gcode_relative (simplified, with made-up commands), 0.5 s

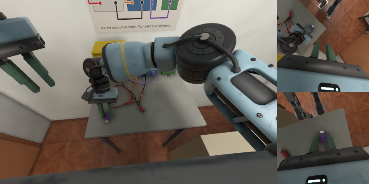R 413 115 20, -46 1 -89, 4 100 0, 26. L 393 209 252, -14 -9 -99, -51 86 0, 22. Base. Head -5 52. Camera 213 -7 424, 61 -5 -79, -9 -100 0

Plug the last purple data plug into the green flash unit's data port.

T1 G91 G1 X-0.5 Y0.2 Z-4.4 A0.0 B0.0 C0.0 S0.0
